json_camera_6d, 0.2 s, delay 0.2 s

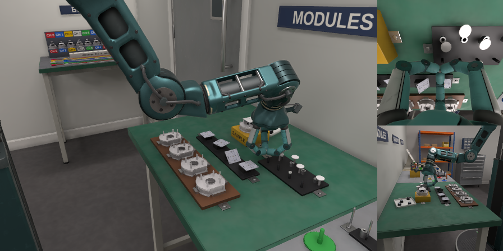R 214 79 766, 2 91 42, -10 42 -90, 4, tips 0 -11 136, 9 5 136, -9 5 136. Base. Camera 429, -2 -91 -42
{"arm": {"position": [0.214, 0.079, 0.766], "rotation": [0.995, 0.018, -0.097, -0.096, 0.418, -0.903], "gripper": 0.004, "thumb": [0.000, -0.011, 0.136], "index": [0.009, 0.005, 0.136], "middle": [-0.009, 0.005, 0.136]}, "base": [0.000, 0.000, 0.000]}

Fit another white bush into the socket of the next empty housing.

{"arm": {"position": [0.128, 0.041, 0.775], "rotation": [0.991, 0.036, -0.131, -0.134, 0.411, -0.902], "gripper": 0.000, "thumb": [0.000, -0.010, 0.135], "index": [0.006, 0.003, 0.134], "middle": [-0.006, 0.003, 0.134]}, "base": [0.000, 0.000, 0.000]}
